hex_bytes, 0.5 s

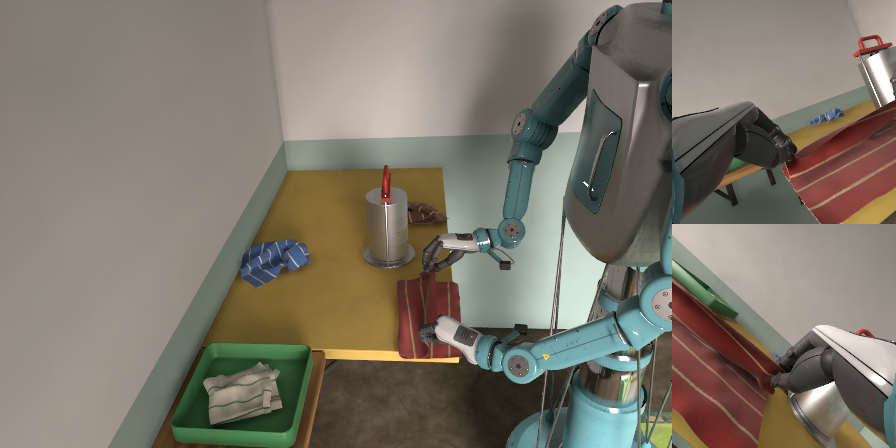R 174 810 1194, -67 75 -1, -75 -67 -1, 0, tips 14 38 125, 23 49 125, 4 47 125. L 138 808 933, -45 65 62, 72 67 -17, 0, tips 11 -43 124, 21 -47 124, 4 -51 126. Base. Camera 865, -4 48 87, 100 8 0

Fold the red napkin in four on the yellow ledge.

82262B7CE800800800FFB8008008008008008008008008008509C47EF800800800FF1800800800800800800800800800800800800
